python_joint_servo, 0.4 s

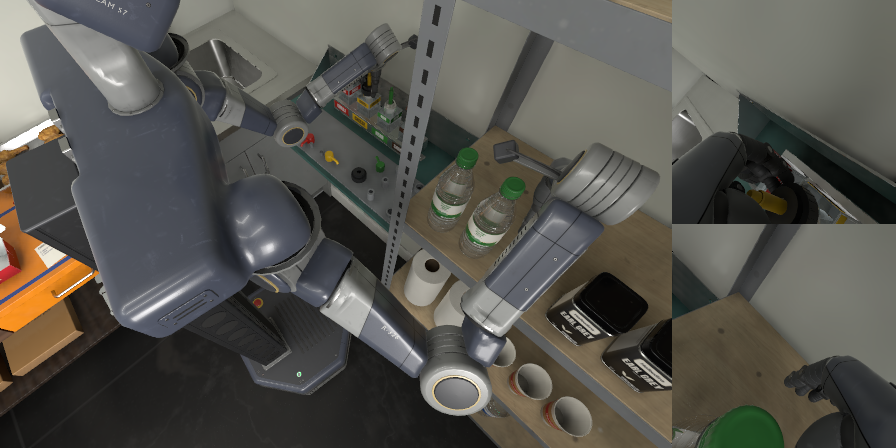R joints 63 69 -42 94 70 -99 -6, 493 -356 1230, 0 0 -100, 94 34 0, 96, tips 15 -12 123, 21 106 124, 4 106 125, -13 107 122, -28 104 102. L joints -3 47 -9 66 -32 -107 74, 595 249 1046, 1 0 -100, -25 -97 0, 45, tips 15 -16 125, 23 -76 125, 6 -76 125, -10 -40 66, -22 -39 59. Torso joints 716. Base. Camera 59 -432 1744, 23 43 -87, 82 -57 -7
right.servo_j([1.101, 1.213, -0.730, 1.640, 1.218, -1.736, -0.113])
right.gripper.move(0.096)
right.move_thumb(0.015, -0.012, 0.123)
right.move_index(0.021, 0.106, 0.124)
right.move_middle(0.004, 0.106, 0.125)
right.move_ring(-0.013, 0.107, 0.122)
right.move_little(-0.028, 0.104, 0.102)
left.servo_j([-0.054, 0.824, -0.155, 1.160, -0.552, -1.859, 1.292])
left.gripper.move(0.045)
left.move_thumb(0.015, -0.016, 0.125)
left.move_index(0.023, -0.076, 0.125)
left.move_middle(0.006, -0.076, 0.125)
left.move_ring(-0.010, -0.040, 0.066)
left.move_little(-0.022, -0.039, 0.059)
torso.move(0.716)
base.move(0.000, 0.000, 0.000)

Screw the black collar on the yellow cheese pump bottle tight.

left.servo_j([0.054, 0.686, -0.195, 1.401, -0.379, -1.664, 0.829])
left.gripper.move(0.026)
left.move_thumb(0.015, -0.029, 0.123)
left.move_index(0.023, -0.070, 0.125)
left.move_middle(0.006, -0.070, 0.124)
left.move_ring(-0.010, -0.041, 0.064)
left.move_little(-0.021, -0.040, 0.058)
